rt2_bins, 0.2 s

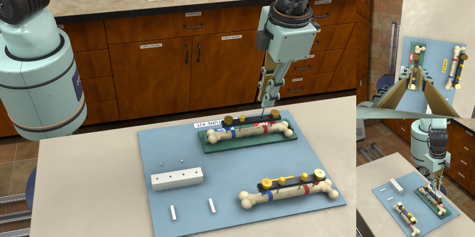R 695 -439 170, 1 4 -100, 2 -100 -4, 12. Base. Camera 330 -1070 775, 13 69 -71, 98 -18 1

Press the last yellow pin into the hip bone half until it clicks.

0 128 128 124 128 128 128 255 128 128 128
